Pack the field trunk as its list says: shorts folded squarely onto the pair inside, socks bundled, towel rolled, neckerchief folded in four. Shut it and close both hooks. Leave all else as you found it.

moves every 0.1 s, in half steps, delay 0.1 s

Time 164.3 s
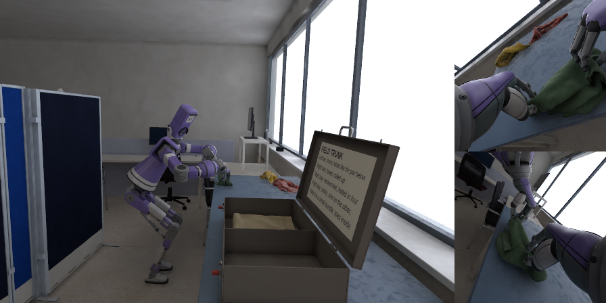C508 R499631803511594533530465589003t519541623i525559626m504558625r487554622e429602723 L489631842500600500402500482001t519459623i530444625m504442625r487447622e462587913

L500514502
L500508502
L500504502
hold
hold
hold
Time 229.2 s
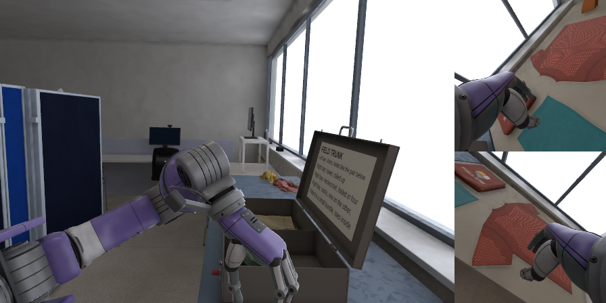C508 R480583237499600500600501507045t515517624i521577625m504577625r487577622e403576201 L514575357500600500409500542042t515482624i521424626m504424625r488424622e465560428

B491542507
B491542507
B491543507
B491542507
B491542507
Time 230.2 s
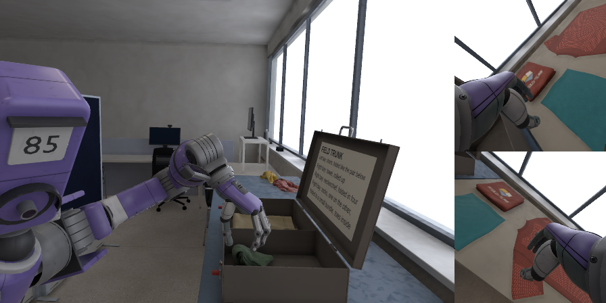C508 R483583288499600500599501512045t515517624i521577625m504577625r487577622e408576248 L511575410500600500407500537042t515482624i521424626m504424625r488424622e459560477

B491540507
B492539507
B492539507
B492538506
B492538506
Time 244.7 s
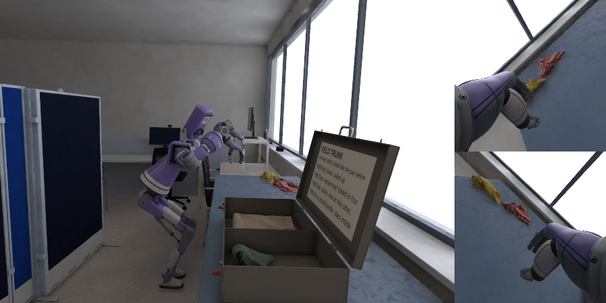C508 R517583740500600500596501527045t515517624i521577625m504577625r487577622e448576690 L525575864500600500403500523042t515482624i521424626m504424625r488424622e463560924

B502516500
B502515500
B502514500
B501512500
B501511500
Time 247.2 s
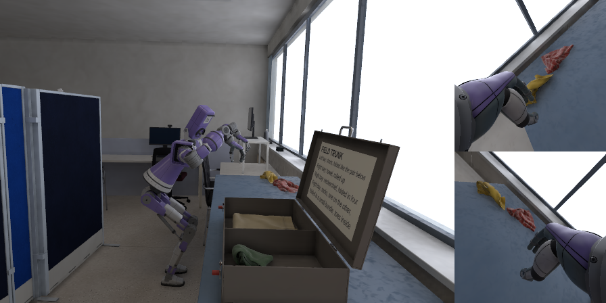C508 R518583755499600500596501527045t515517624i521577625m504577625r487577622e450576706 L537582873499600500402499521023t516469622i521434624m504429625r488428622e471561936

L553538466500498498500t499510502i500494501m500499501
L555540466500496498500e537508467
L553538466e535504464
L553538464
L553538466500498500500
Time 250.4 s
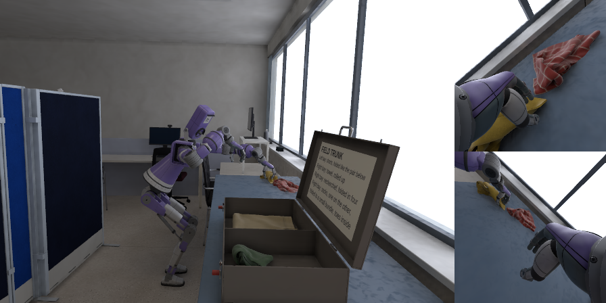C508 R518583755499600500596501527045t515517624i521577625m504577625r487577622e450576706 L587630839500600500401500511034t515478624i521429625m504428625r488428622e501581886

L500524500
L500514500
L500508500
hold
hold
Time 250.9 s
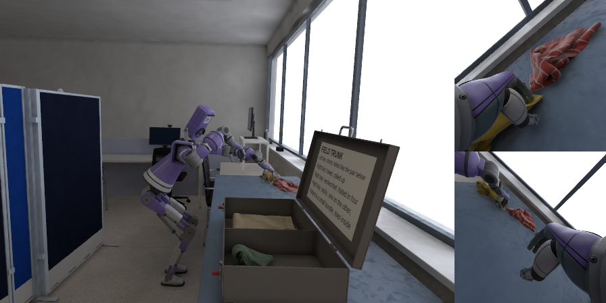C508 R518583755499600500596501527045t515517624i521577625m504577625r487577622e450576706 L587635839500600500401500511034t515478624i521429625m504428625r488428622e501584885

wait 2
L500502500
L500504500
L500506500
hold
L500504500
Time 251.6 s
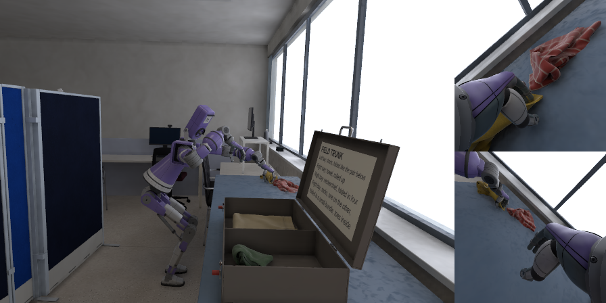C508 R518583755499600500596501527045t515517624i521577625m504577625r487577622e450576706 L587636839500600500401500511034t515478624i521429625m504428625r488428622e501584885

L500504500
L500504500
L500504500
hold
L500504500t501498500m500501500r500504500
Lt501492499i500504500m500502500r500505500
Lt500497500i500503500m500503500r500502500
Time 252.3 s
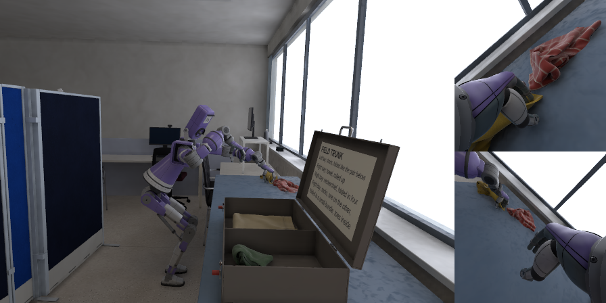C508 R518583755500600500596501527045t515517624i521577625m504577625r487577622e450576706 L587637839500600500401500511034t515478624i521429625m504429625r488429622e501585885

Lt501490498i500505499m500503499r500503500
Lt500502501i500501500m500501500r500499500
Lt500494499i500504500m500502500r500504500
L500504500t499503501i500499501m500501501r500501500
Lt500497500i500501500m500501500r500504500
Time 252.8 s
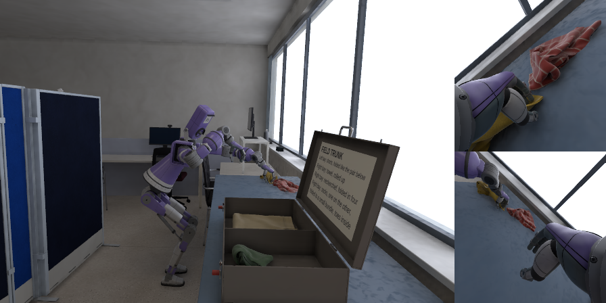C508 R518583755499600500596501527045t515517624i521577625m504577625r487577622e450576706 L587637839500600500401500511022t515470623i521434625m504432625r488434622e501585885

Lt501489497i500506498m500504499r500503500
Lt500502500i500500501m500501500r500499500
Lt500503501i500498501m500499501r500501500
Lt500500501i500500501m500500501r500502500
Lt501488497i500505498m500503499
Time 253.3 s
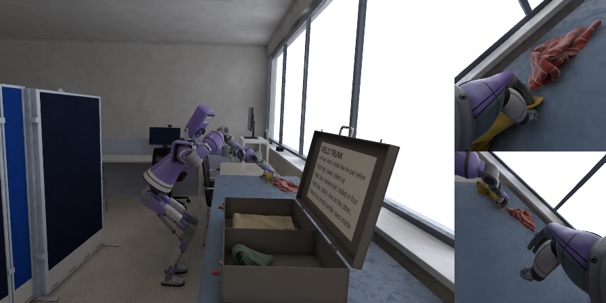C508 R518583755500600500596501527045t515517624i521577625m504577625r487577622e450576706 L587637838500600500401500511019t515470624i521436625m504435625r488436622e501585885

Lt501482495i500508498m500505499r500503500
Lt499504501i500498501m500499501r500501500
Lt499503501i500499501m500500501r500502500
Lt500496499i500503499m500502500r500503500
L500504500i500504499
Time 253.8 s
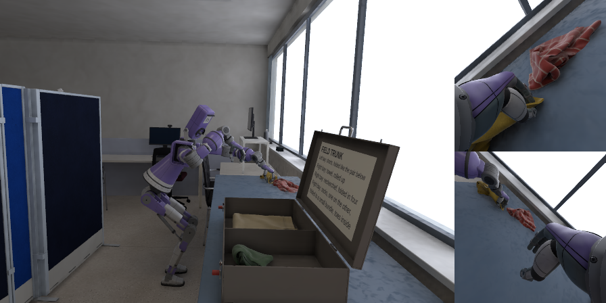C508 R518583755500600500596501527045t515517624i521577625m504577625r487577622e450576706 L587637839500600500401500511009t515463623i521440624m504438625r488439622e501585885

Lt502487496i500507498m500504499
Lt501489496i500507498m500503499r500501500
Lt503480491i500513496m500506498r500501500
L500504500t504474486i499517493m500508497r500502500
Lt504473485i499518493
Lm501508497r500502500
Lt504473485i499518492r500502500
Lt503472485i498519492m501509497
Lr500502500
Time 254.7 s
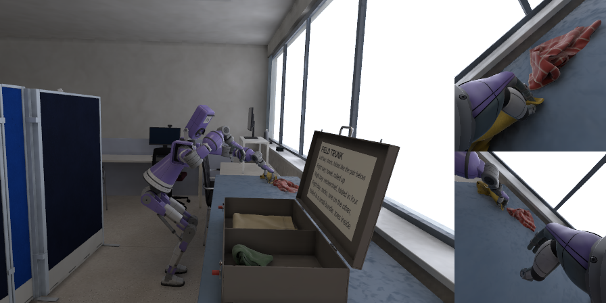C508 R518583755500600500596501527045t515517624i521577625m504577625r487577622e450576706 L587637839500600500401500511000t516457622i521442624m504442624r488444622e501585885

hold
Lt505472484
Li503520491
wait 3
R500500502500500498500 L498494506500500500500m500509496
R500500502502498496500 L493482510498502498500
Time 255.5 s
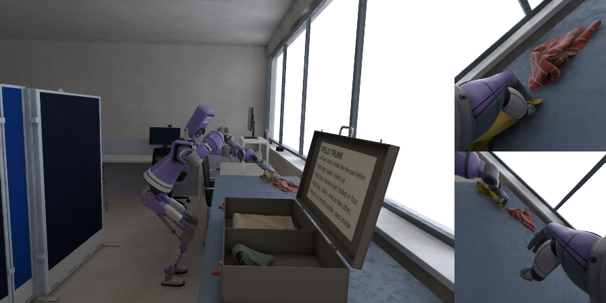C508 R518583755500600500596501527045t515517624i521577625m504577625r487577622e450576706 L587637838500600500401500511000t515456622i518442624m504443624r488446622e501585885

R498500504502496494500 L491466515498502496500
R496500506503494490500 L489454519500502496500r500501500
R493500508505494488500 L486446521500502496500
R493500508505494488500 L484440523498502494500
R495500508505494488500 L484438525498504494500
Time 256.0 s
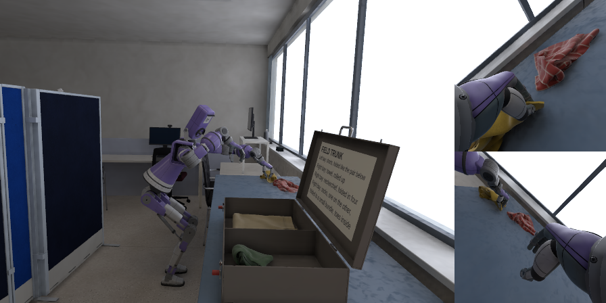C508 R518583756506600502595493531045t515517624i521577625m504577625r487577622e445576704 L584628842503600499401503513000t515456622i518442624m503444624r488447622e500581894

R495500508505494488500 L484438525498504494500
R495500508505494488500 L484436525498504494500e487468539
R495500508505494488500 L484440525
R495502508505496488500 L484440525500502496500
R495502508505496488500 L484438523498504494500
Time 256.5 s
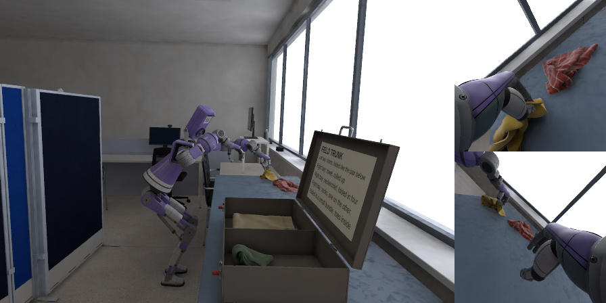C508 R517583758517598507592482535045t515517624i521577625m504577625r487577622e438575703 L580611849509600498402509516000t515456622i518442624m503444624r488447622e496574905

R493500508505494490500 L482438523498504494500
R495500508505494490500 L482436521498502496500
R495502508505494490500 L483436517500502496500e482468523
R495502508505494488500t500497500i500502500m500502500r500503500 L481436515500502494500
R495502508505494488500 L479438511498504494500
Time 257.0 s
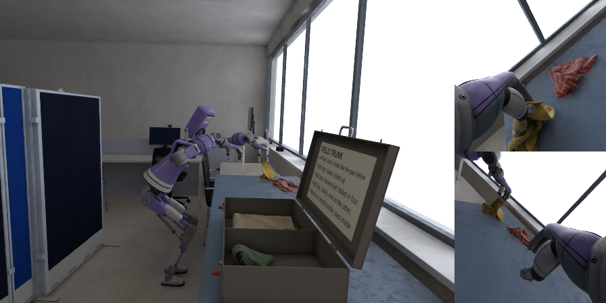C508 R516583761526596512588472539045t515517624i521577625m504577625r487577622e430574702 L576594855514599497403515518000t515456621i518442624m503444624r488447622e492567912

R495502508505494490500t500498500i500502500 L477436510499504492500
R495502508507494490500 L475436506497504488500
R495502508509492489500 L474434504495504484500
R495504508509492489500 L474438500495506484500
R496504506507492488500 L472436498495506482500e478482524
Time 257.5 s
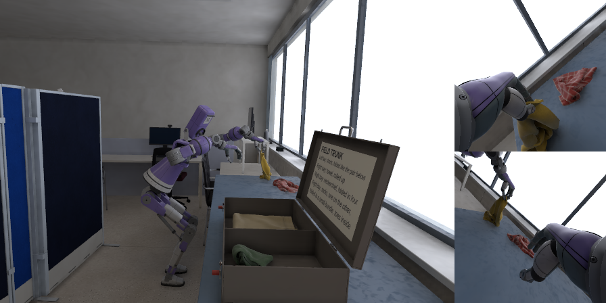C508 R515583763534592519582461542050t515514624i521579625m504579625r487580622e422572702 L570578857524597494405525521000t515456621i518442624m503444624r488447622e488562918

R498504506507492490500 L472440496495504484500t505472485e481478519
R498502506507492490500 L472438496495504486500
R495502508507492490500 L474440494495504488500
R495502508507494490500 L474438494495504486500i502521491
R496504506507494492500 L472438496495504486500
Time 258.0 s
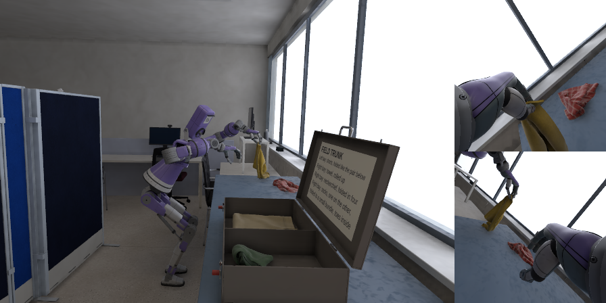C508 R515584765541587527574451545050t515514624i521579625m504579625r487580622e416571703 L564561856538592488411539523000t515455622i518441625m503443624r488447622e483558923

R498504506507494492500 L470438496495506486500t505472484i502522491
R497504508507492490500 L472438494497506486500
R495504508505492490500 L472438494497504486500m501509496r500501500e485480507
R496502506505494490500 L472438494495504486500m501509496e483476507
R495502508507494490500 L472438496495504486500t501471484e485482507
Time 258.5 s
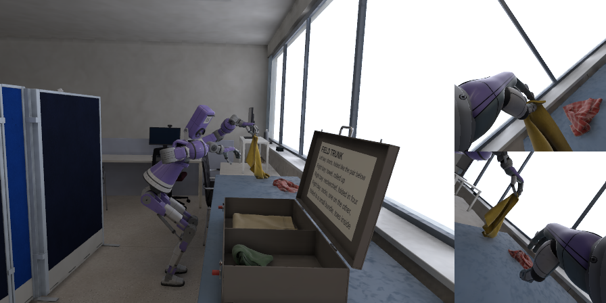C508 R514585767546582534567442547050t515514624i521579625m504579625r487580622e412571703 L557544854549586483418552525000t519455622i524442625m503445624r488447622e480554925

R497504508507494492500 L472440496495504486500
R498504506507492492500 L474440494495504486500r500501500
R498504506507492490500 L474438494495504486500i495522491m501507497
R498502506507494490500 L474440494497504486500i495522490
R497504508505494492500 L476446496497504486500i495523490
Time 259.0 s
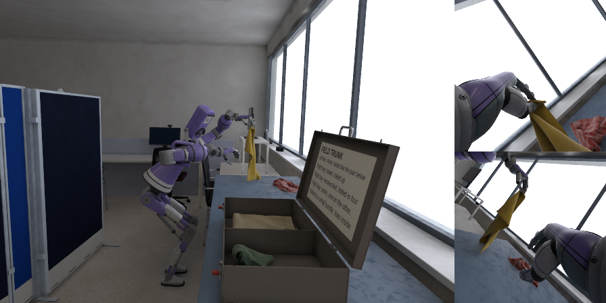C508 R513585770551575542559434547050t515514624i521579625m504579625r487580622e411574703 L550527853559577477427563525000t519454622i524442626m504447623r488448622e477549926

R498502506504496494500 L478454496497504488500t502471483r500501500
R498502504502496496500 L486468497497502492500
R498502502502498496500 L490480497498502496500m501507496e492490501
L496488500
R500500502 L498496502
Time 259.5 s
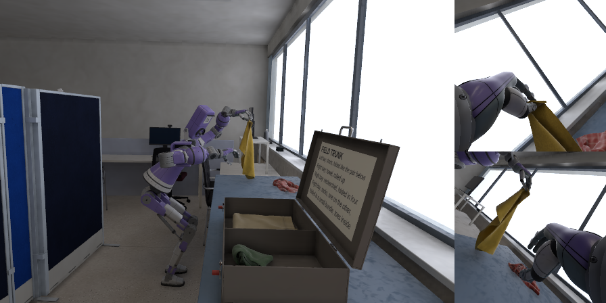C508 R513585771553571546553429547050t515514624i521579625m504579625r487580622e410578703 L545517851565571474434570526000t519454622i524442626m504447624r488449622e475547926

L500500500
hold
hold
hold
hold
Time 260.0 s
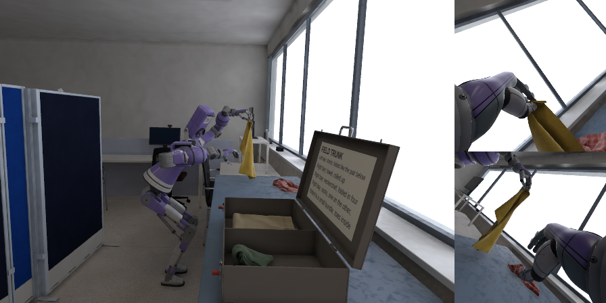C508 R513585771553571547553429546050t515514624i521579625m504579625r487580622e410578703 L545516852565571474434570526000t519454622i524442626m505447624r488449622e475546926

hold
hold
hold
hold
hold
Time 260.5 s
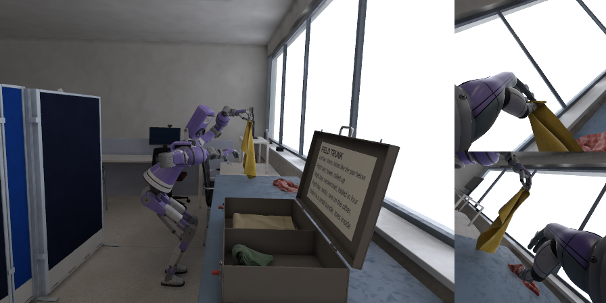C508 R513585771553571547553429546050t515514624i521579625m504579625r487580622e410578703 L545516852565571474434570526000t519454622i524442626m505447624r488449622e475546926

hold
hold
hold
hold
hold
